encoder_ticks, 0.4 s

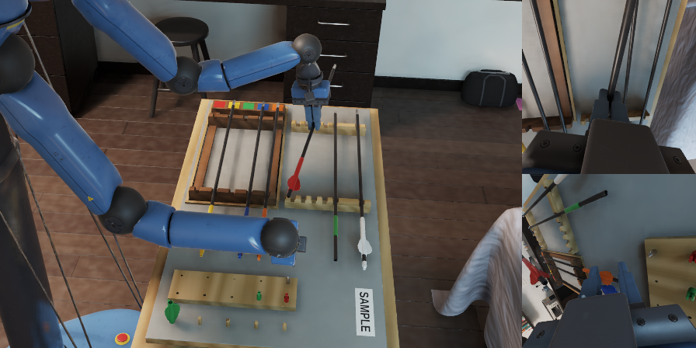R joints 5 25 68 43 -92 0, 603 -110 123, 7 67 -74, -3 -74 -68, 28. L joints 12 34 74 3 -99 70, 646 324 174, 15 -2 -99, 98 -15 15, 8. Torso joints 793. Base. Camera 626 -1285 1229, -6 79 -61, 100 9 1
2105,2337,2822,2534,1005,2052,28,2185,2429,2889,2084,917,2841,8,793,0,0,2048

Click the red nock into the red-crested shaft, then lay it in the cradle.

2074,2349,2844,2330,974,2068,28,2185,2430,2888,2084,917,2841,0,794,0,0,2048
